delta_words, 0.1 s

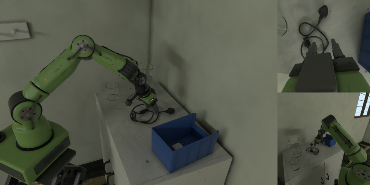R 70 589 852, 34 90 27, 61 0 -79, 50. Camera 674, 0 50 86, 100 0 0

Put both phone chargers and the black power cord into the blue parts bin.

R down 10
